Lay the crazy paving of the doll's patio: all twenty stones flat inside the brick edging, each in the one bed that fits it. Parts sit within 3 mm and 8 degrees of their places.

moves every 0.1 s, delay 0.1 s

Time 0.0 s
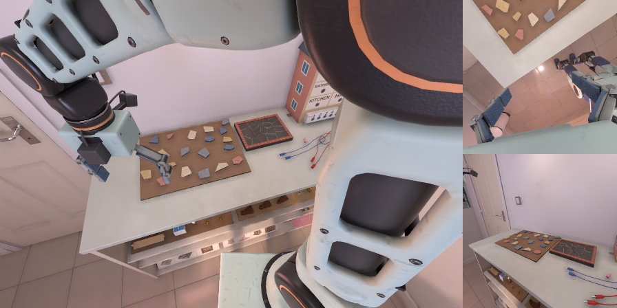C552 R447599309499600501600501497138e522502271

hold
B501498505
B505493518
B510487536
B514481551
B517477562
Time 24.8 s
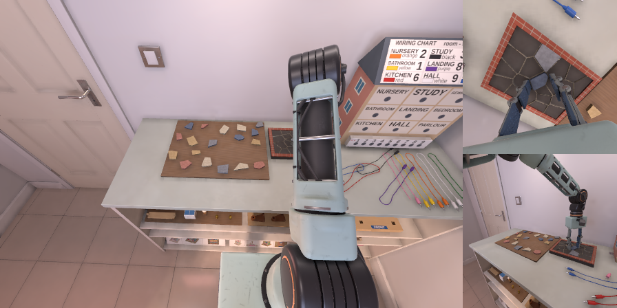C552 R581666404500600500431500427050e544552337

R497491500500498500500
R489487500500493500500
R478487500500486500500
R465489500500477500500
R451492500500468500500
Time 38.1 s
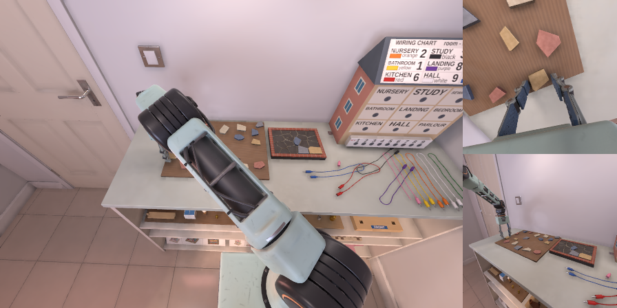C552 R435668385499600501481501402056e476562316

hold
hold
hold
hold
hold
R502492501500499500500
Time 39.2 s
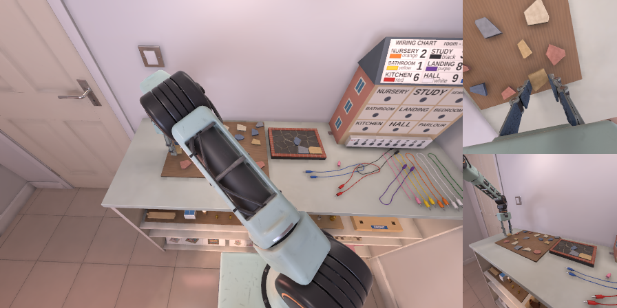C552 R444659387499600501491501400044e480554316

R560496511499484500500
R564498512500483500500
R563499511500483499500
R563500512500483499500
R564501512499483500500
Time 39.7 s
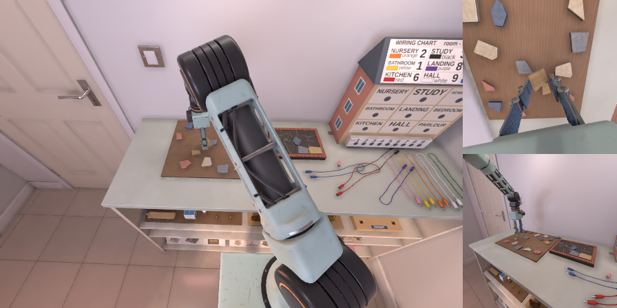C552 R477658393499600501521501402044e496542320

R564500512499483500500
R563499512500483500500
R563499512500483500500
R564500511500483500500
R564501512500483500500
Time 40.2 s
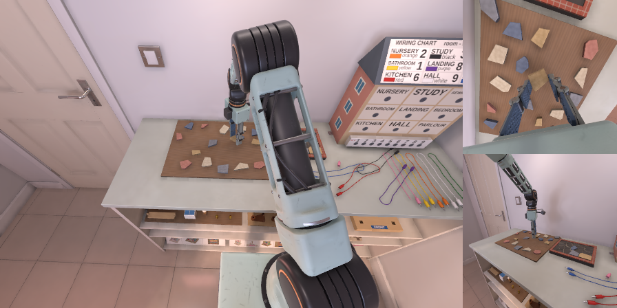C552 R512658400499600500551501414044e516538327

R562500512500484500500
R563500512500484499500
R563500512500483500500
R563500512500483500500
R563500512501483500500
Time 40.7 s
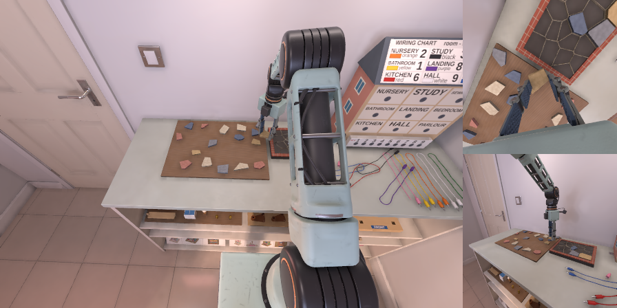C552 R550658407499600500577501437044e540543333

R563500512501483500500
R563501512501483500500
R563503513500483500500
R560506512500484500500
R558507511501485499500
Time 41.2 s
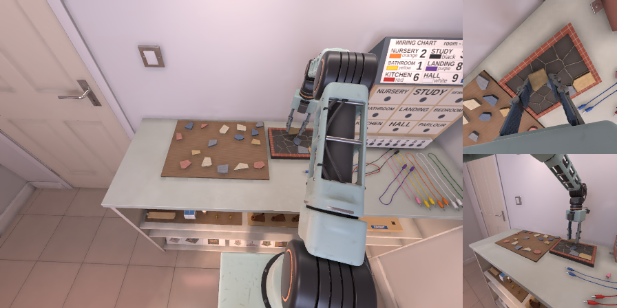C552 R584659413499600499593501464044e561556336

R547507509501488499500
R534507507501491500500
R520505504501494500500
R510502502
R503500501
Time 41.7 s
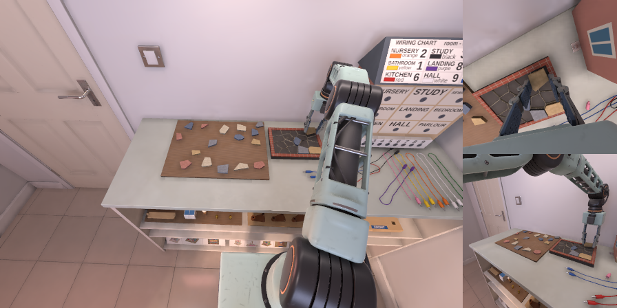C552 R601662416499600500598501479044e570569337

hold
hold
hold
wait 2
R500500500499499500500
hold
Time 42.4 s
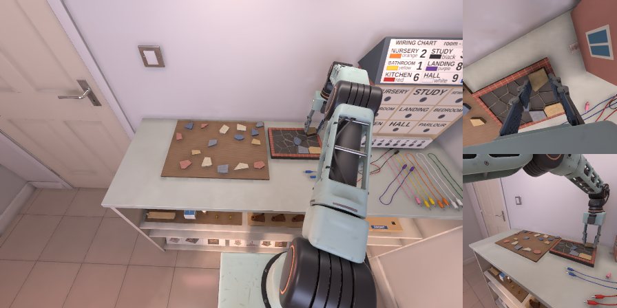C552 R601662416499600500598501479044e570570338

R500500500500500500500
hold
hold
R501504500
R501507499501500499500
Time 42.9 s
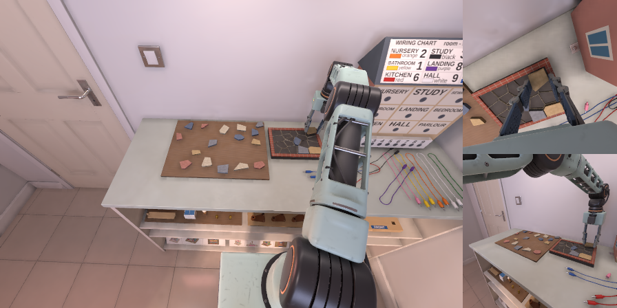C552 R601662416499600500598501479044e570570338

R501508499
R501506500
R501505500
R500503500
hold
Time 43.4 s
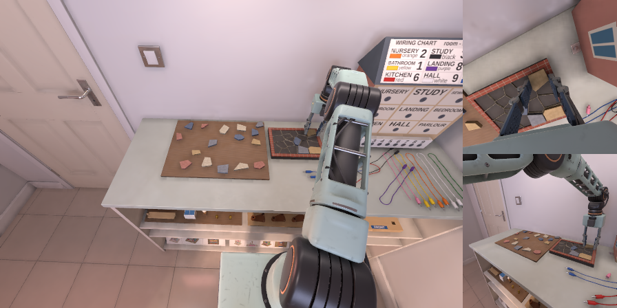C552 R602665416500600501598500479044e570570338

hold
hold
hold
R500500500500499500510
R500500500500499500506
hold
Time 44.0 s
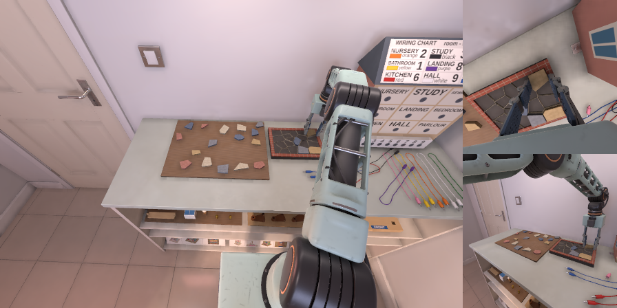C552 R601665416500600501598500480051e570570338

hold
R499497500
R497492500
R489488499
R479487497
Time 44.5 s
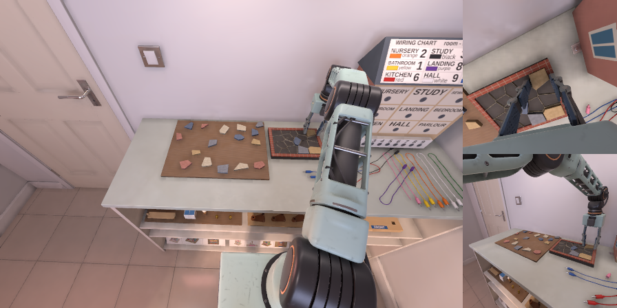C552 R600663416500600501598500480050e569566337

R466488496
R454492494500499499500
R444495493
R440498493499498500500
R440499493
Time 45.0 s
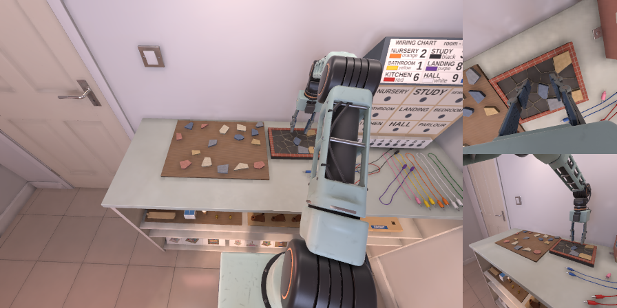C552 R580659414501600501598499481050e559553336

R440500493500498500500
R438500492
R440500492500499500500
R439500493499498501500
R438500493
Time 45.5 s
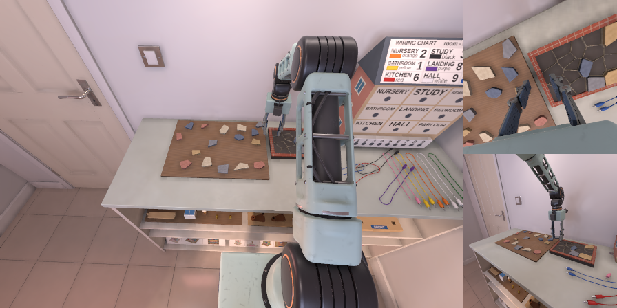C552 R544659409501600501599499484050e538544333

R439500493500499500500
R439500492500498500500
R438500492
R440502493500499500500
R439504493500498500500
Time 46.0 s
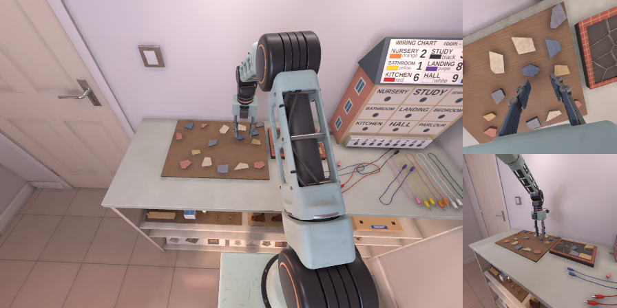C552 R514659406501600501599499487050e525543332

R442507493
R450508494500499501500
R461508496500499501500
R474506497
R486504498500499500500
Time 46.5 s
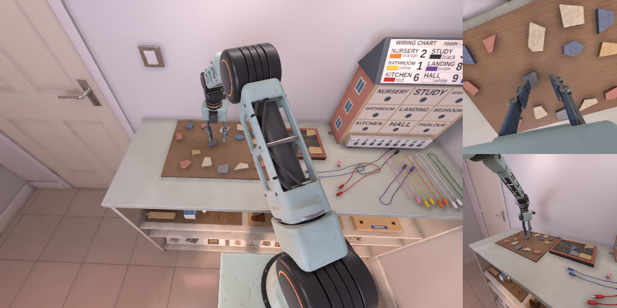C552 R484663403501600501599499489050e509549331

R494502500
hold
R500500500
hold
hold
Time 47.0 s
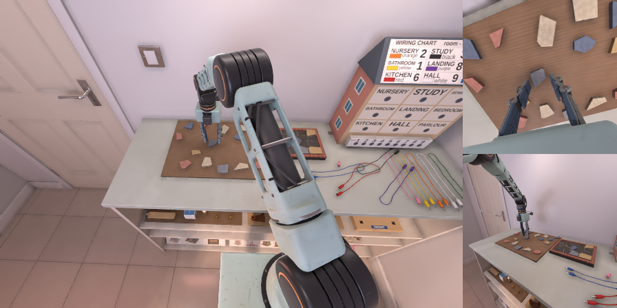C552 R481663402501600501599499490050e508549331

hold
R499504500
R499509500500501501500
R499512500
R500511500
R499507500
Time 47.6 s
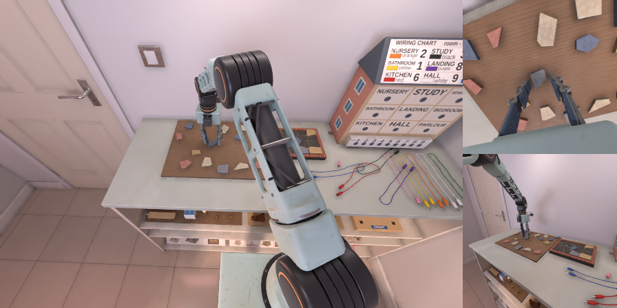C552 R481667402500600501599500489050e508552332

R499503500
R500501500
hold
R500500500500500501481
R500500500
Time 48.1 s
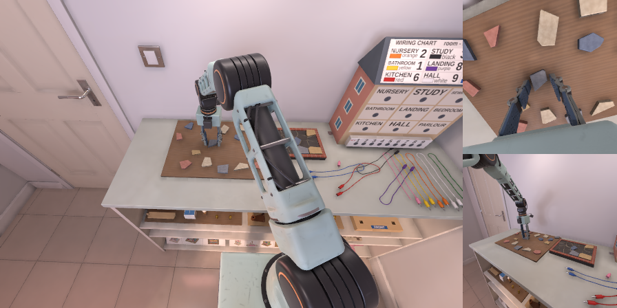C552 R481668402500600501599500489050e508552332

hold
hold
hold
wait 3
R502491500500501500500
R506483500500503500500
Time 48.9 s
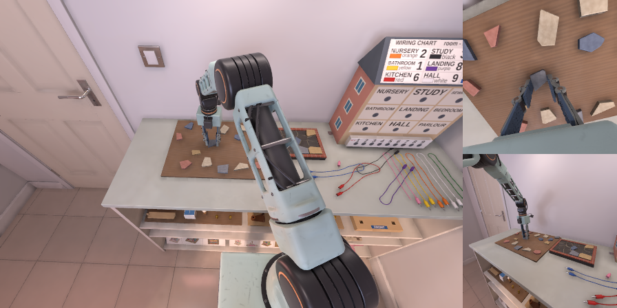C552 R481668402499600501599501489037e509551332

R517478500500507500500
R528479499500513499500
R541484499500519499500
R551490498499524500500
R557496498499526500500
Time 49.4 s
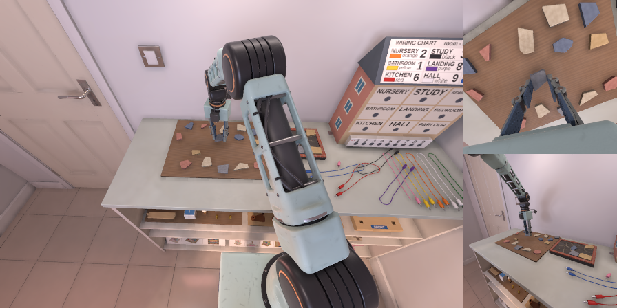C552 R493659402500600502595501470037e513543329

R560499498499528500500
R560500497500528499500
R561500498500528499500
R560501498500528499500
R561502498499528499500
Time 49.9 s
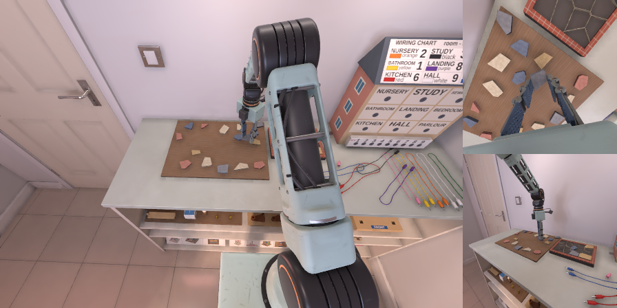C552 R528658401500600501564501423037e527537329

R559504497500527499500
R556506498500526499500
R544508498500521499500
R533507499500515499500
R519504500500509499500
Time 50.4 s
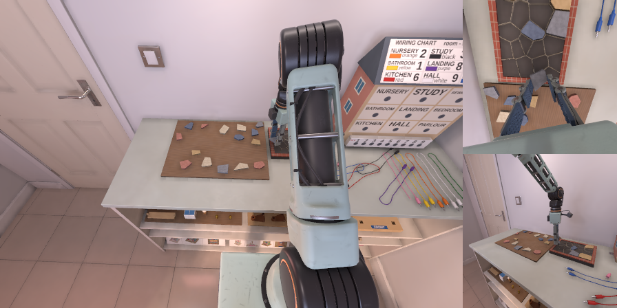C552 R557661399501600500523500403037e536540331

R509502500500504500500
R503501500
R501500500
hold
hold
hold
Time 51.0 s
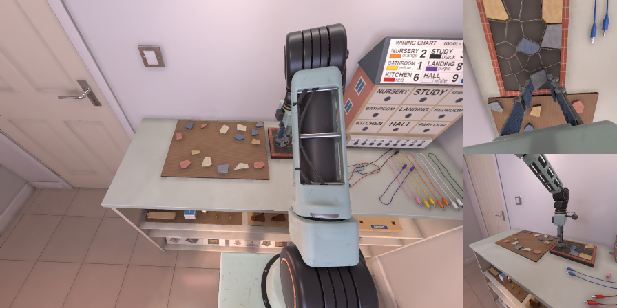C552 R561662399501600500517500402037e538541332

R500500500500501500500
hold
hold
R500503500501501500500
R499507500501502501500
R499509500
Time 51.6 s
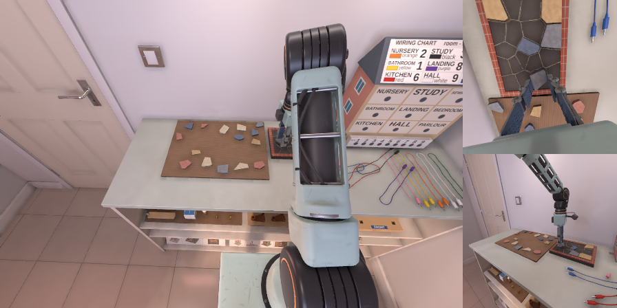C552 R561663399501600501516501401037e538541332

R500508500
R500505500
R500503500
hold
hold
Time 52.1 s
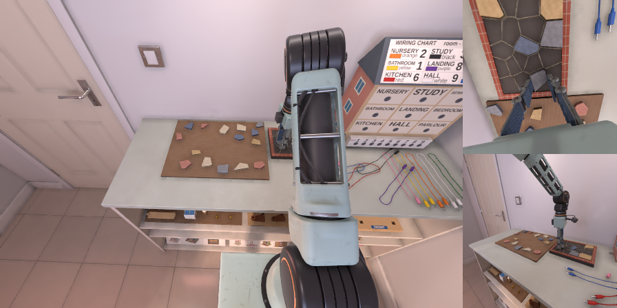C552 R561666399500600501515501401037e538543333

hold
R500501501501500500510
R500501501501500500507
hold
hold
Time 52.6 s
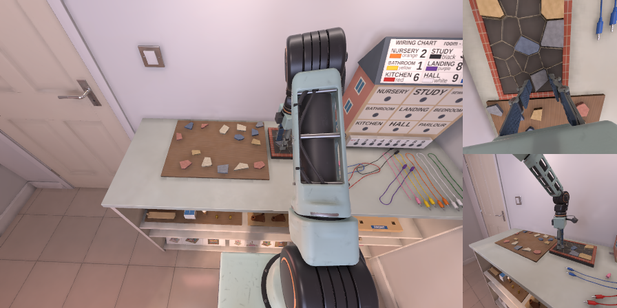C552 R561666399500600501515501401044e538542333

R499497500
R497492501
R492488506
R484487513500498500500
R475490520500497500514
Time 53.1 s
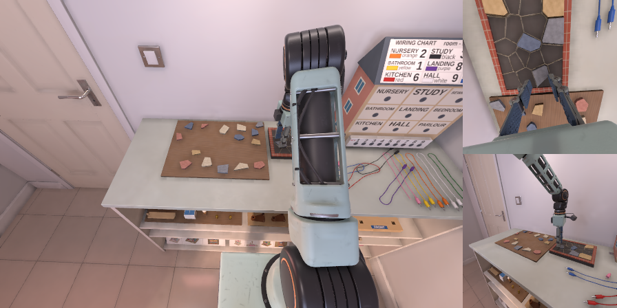C552 R557661402500600502516502401044e536542332

R466494527499496500500
R460500531499495500500
R457506534500495500500
R463509529501496500500
R470509523501496500500
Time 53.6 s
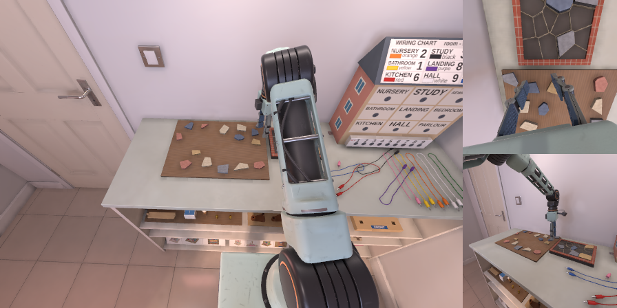C552 R537662418500600500524500403058e528555339

R481506515
R489504509
R496502504501499500500
hold
R500500500
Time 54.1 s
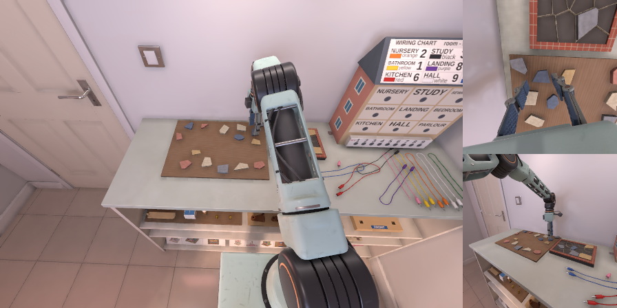C552 R531664422501600501527501404058e526561341

hold
hold
hold
R500504500
R500508500500500501500
R500510500
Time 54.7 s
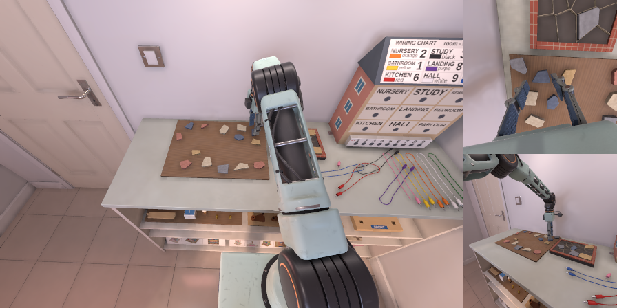C552 R531665423500600501527501404058e526561341

R500509500
R499506500
R500504500
hold
hold
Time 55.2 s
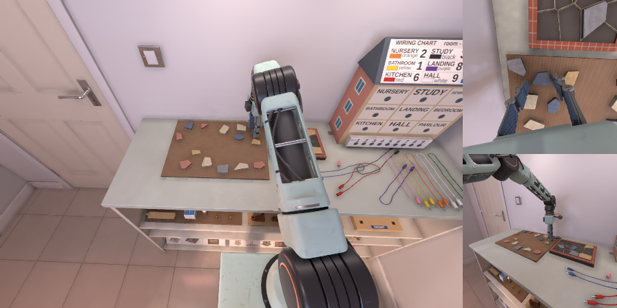C552 R531669423500600501527501404058e527563342

R500500500500500500483
hold
hold
hold
hold
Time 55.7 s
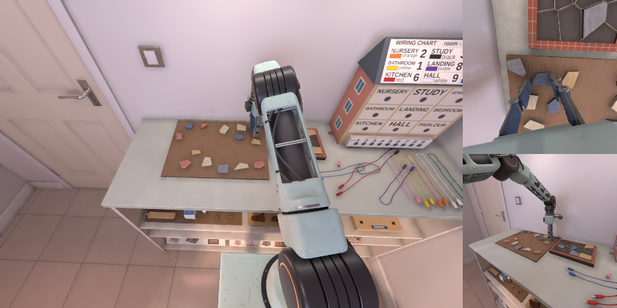C552 R531668423499600501527501404046e527563342

hold
R501491499500499500500
R503482497500496500500
R508477491500489500500
R513480485499481500500
R520485479499472500500
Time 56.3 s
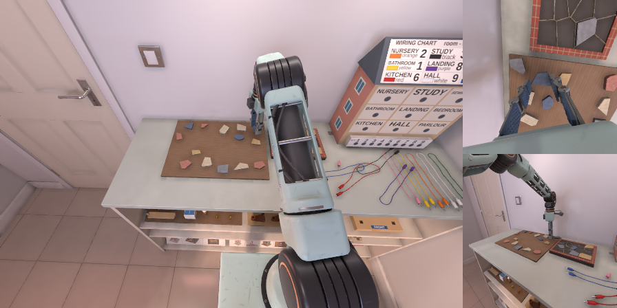C552 R533661420500600502538502407046e528557340

R526490473499465500500
R528495471500461500500
R530498469500458500500
R530500468499457500500
R530502468499457500500
